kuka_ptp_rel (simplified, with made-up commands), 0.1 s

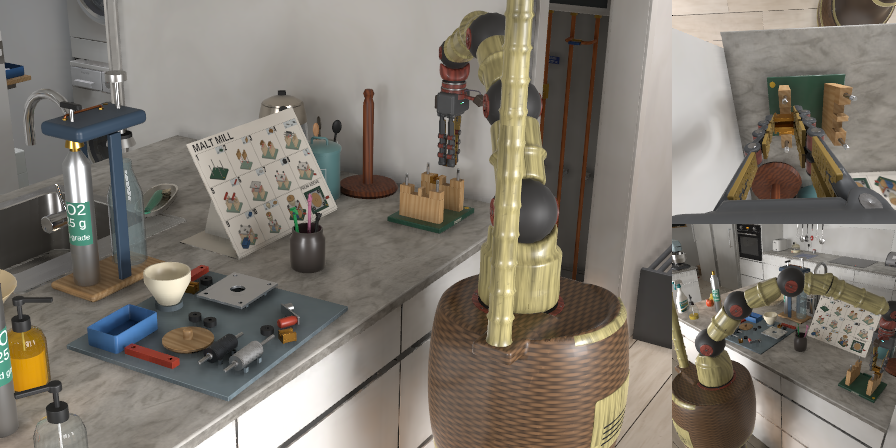R joints 49 38 16 57 0 69 -51, 527 -562 159, -1 1 -100, -3 100 1, 28. Torso joints 254. Base. Camera -794 1714 990, 56 -75 -36, -80 -60 0

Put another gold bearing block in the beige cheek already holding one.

PTP_REL {A1 0.08, A2 0.33, A3 0.24, A4 -0.02, A5 0.01, A6 -0.56, A7 -0.09}
GRIP(20.4)
